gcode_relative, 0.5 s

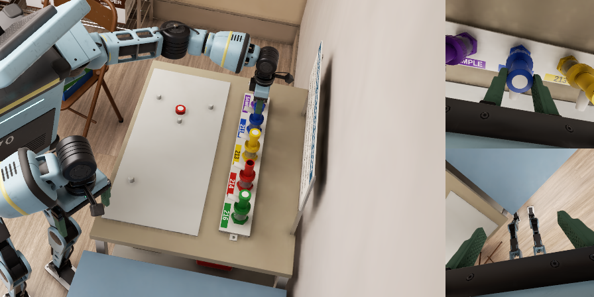R 493 -65 425, 0 0 -100, 0 -100 0, 110. L 383 755 141, 3 1 -100, 54 -84 0, 37. Base. Camera 1117 -453 1534, -38 53 -76, 73 68 11

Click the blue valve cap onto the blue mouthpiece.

T2 G91 G1 X-0.3 Y0.4 Z20.1 A0.1 B-0.2 C0.0 S25.8
